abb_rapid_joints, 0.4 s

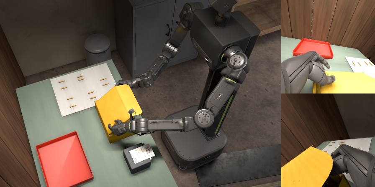R joints 11 10 -35 92 -51 -55 148, 607 -126 116, 86 36 -36, 39 -92 0, 0, tips 14 34 103, 14 46 105, 6 38 52, -8 36 47, -18 35 43. L joints 55 28 -63 61 82 -27 44, 700 73 150, 6 -80 -60, -98 -17 12, 13, tips 12 -21 105, 13 -58 105, 6 -37 62, -9 -34 55, -18 -33 50. Torso joints 858. Base. Camera 938 842 1547, -26 -52 -82, -91 42 3
T_ROB_R: MoveAbsJ [11.4,10.4,-34.7,92.1,-51.1,-54.8,147.6], vmax, fine, tool0;
T_ROB_R: g_MoveTo 0.0;
T_ROB_R: Set_thumb [13.5,33.7,102.9];
T_ROB_R: Set_index [14.3,46.2,104.5];
T_ROB_R: Set_middle [5.8,37.6,52.4];
T_ROB_R: Set_ring [-8.5,35.7,46.8];
T_ROB_R: Set_little [-18.0,34.8,42.7];
T_ROB_L: MoveAbsJ [54.6,27.7,-62.5,60.9,81.9,-27.3,44.1], vmax, fine, tool0;
T_ROB_L: g_MoveTo 13.4;
T_ROB_L: Set_thumb [12.1,-21.3,104.5];
T_ROB_L: Set_index [12.6,-58.0,105.2];
T_ROB_L: Set_middle [5.5,-36.7,62.2];
T_ROB_L: Set_ring [-8.5,-33.8,55.4];
T_ROB_L: Set_little [-17.8,-33.0,49.9];
Set_torso [858.3];
Set_base [0.0,0.0,0.0];

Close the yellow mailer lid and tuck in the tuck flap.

T_ROB_R: MoveAbsJ [11.4,10.4,-34.7,92.0,-51.0,-54.7,147.5], vmax, fine, tool0;
T_ROB_R: g_MoveTo 0.2;
T_ROB_R: Set_thumb [13.5,32.6,103.0];
T_ROB_R: Set_index [14.1,47.4,104.6];
T_ROB_R: Set_middle [5.7,37.6,53.2];
T_ROB_R: Set_ring [-8.6,35.9,46.5];
T_ROB_R: Set_little [-17.6,34.8,42.7];
T_ROB_L: MoveAbsJ [53.4,28.8,-63.0,62.9,80.1,-26.3,46.4], vmax, fine, tool0;
T_ROB_L: g_MoveTo 13.5;
T_ROB_L: Set_thumb [12.2,-21.7,104.8];
T_ROB_L: Set_index [12.6,-58.4,105.2];
T_ROB_L: Set_middle [5.5,-36.8,61.9];
T_ROB_L: Set_ring [-8.6,-33.9,56.0];
T_ROB_L: Set_little [-17.5,-32.8,49.4];
